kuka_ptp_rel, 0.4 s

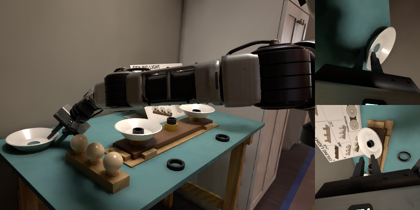R joints 53 60 -39 115 71 -71 106, 510 -220 202, 59 37 -72, -64 -34 -69, 20. L joints 76 31 -95 41 -135 59 -8, 669 442 28, 42 55 -72, 45 57 69, 20. Torso joints 334. Base. Camera -144 591 367, 79 -56 -25, -57 -82 6

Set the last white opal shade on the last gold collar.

L: GRIP(0.0)
